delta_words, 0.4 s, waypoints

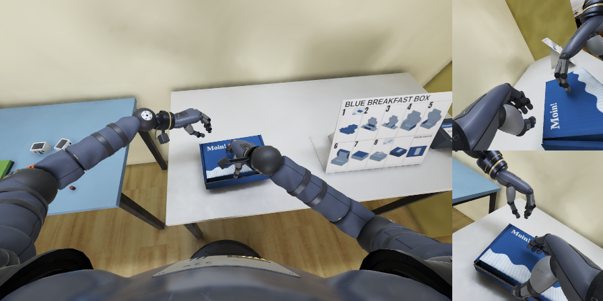R 23 596 318, -20 98 -3, -22 -1 98, 85, tips 15 -3 124, 21 97 125, 4 97 125, -13 97 121, -28 97 106. L -80 585 444, 45 89 4, -76 40 -51, 13, tips 15 -33 124, 21 -62 125, 4 -60 125, -13 -61 122, -28 -64 109. Base. Head 0 58. Camera 724, 0 85 53, 100 0 0

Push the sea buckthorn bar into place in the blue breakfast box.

R right 1 down 18 away 1 tipaway 7 tipleft 1 open 1t500500500i500500500m500500500r500500500l500500500 L right 30 down 47 away 33 tipaway 4 cw 11 tipleft 2 close 11t500495500i500508500m500507500r500510500l500508500
